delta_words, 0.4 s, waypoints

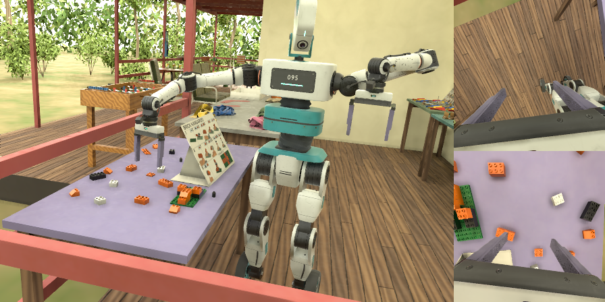R -314 519 1641, -1 100 -3, -87 0 49, 116. L 561 292 1447, 0 100 0, -91 0 41, 128. Base. Camera 618, 2 26 96, 100 -7 0

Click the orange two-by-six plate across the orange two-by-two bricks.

R left 89 down 5 away 141 tipnear 2 cw 13 tipleft 1 L right 0 B500500500
